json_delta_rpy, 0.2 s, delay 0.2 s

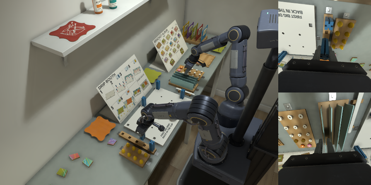R 450 -381 83, 26 0 -97, 0 100 0, 14. L 430 278 112, 26 0 -97, 0 100 0, 23. Base. Camera 12 834 1097, 43 -58 -69, -83 -55 -6

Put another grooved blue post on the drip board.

{"left": {"position": {"x": 42.1, "y": -18.4, "z": -1.1}, "grip": 0.00}}
